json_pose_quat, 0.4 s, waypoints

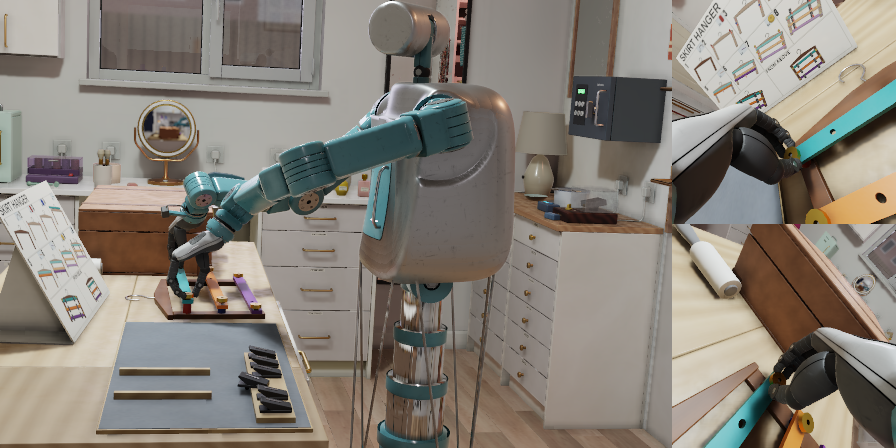R 564 -254 59, 0 0 -100, 29 -96 1, 16, tips 15 33 123, 23 63 125, 7 64 125. L 540 65 59, 0 1 -100, -98 -19 -1, 14, tips 19 -33 124, 25 -64 125, 6 -60 124. Base. Camera 559 2048 530, -16 -97 -15, -99 16 5
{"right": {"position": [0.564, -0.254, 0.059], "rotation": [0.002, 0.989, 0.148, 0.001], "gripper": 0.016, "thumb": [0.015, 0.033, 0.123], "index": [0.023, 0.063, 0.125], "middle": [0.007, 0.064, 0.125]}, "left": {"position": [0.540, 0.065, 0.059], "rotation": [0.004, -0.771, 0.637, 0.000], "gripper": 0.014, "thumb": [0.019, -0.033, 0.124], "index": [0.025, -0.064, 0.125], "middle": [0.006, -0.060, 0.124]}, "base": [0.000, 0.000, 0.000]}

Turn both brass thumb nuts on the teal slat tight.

{"right": {"position": [0.564, -0.252, 0.059], "rotation": [0.001, 0.989, 0.149, 0.001], "gripper": 0.001, "thumb": [0.016, 0.047, 0.119], "index": [0.022, 0.056, 0.123], "middle": [0.006, 0.054, 0.121]}, "left": {"position": [0.539, 0.063, 0.060], "rotation": [0.005, -0.732, 0.682, 0.000], "gripper": 0.000, "thumb": [0.016, -0.060, 0.113], "index": [0.021, -0.046, 0.119], "middle": [0.006, -0.049, 0.119]}}
